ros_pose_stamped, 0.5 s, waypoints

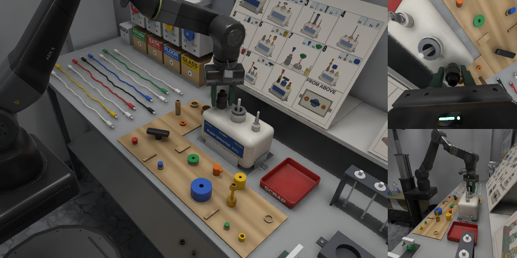R 616 -264 925, 0 0 -100, -76 65 0, 41. Base. Camera -50 -762 1510, 56 52 -65, 69 -73 1
pose: {position: {x: 0.6157, y: -0.2641, z: 0.9255}, orientation: {x: -0.416, y: 0.909, z: 0.000, w: 0.001}}
gripper: {position: 0.0415}
base: {forward: 0.0000, left: 0.0000, turn_left: 0.000}

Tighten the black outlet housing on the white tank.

pose: {position: {x: 0.6156, y: -0.2651, z: 0.9256}, orientation: {x: -0.830, y: 0.558, z: 0.002, w: 0.000}}
